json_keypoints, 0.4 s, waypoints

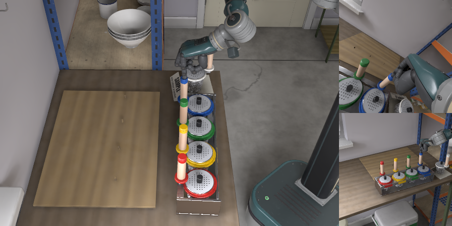R 493 -315 213, 22 -10 -97, 71 -67 23, 0, tips 21 44 80, 17 47 124, 6 44 75, -10 40 66, -23 38 60. Base. Camera 1140 371 1047, -44 -52 -73, -77 64 1
{"arm": {"points": [465.9, -303.1, 329.0, 485.6, -308.8, 210.4, 499.7, -322.1, 215.0], "thumb": [21.4, 44.1, 80.2], "index": [17.3, 47.1, 124.3], "middle": [5.8, 44.0, 74.7], "ring": [-10.3, 39.9, 65.8], "little": [-22.6, 38.5, 60.2]}, "base": [0.0, 0.0, 0.000]}

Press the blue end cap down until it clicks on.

{"arm": {"points": [468.5, -305.7, 325.0, 483.5, -310.5, 205.6, 497.9, -323.8, 209.6], "thumb": [21.4, 44.4, 80.1], "index": [16.4, 51.4, 125.9], "middle": [5.7, 43.6, 75.1], "ring": [-10.4, 39.9, 65.7], "little": [-22.3, 38.5, 60.9]}}
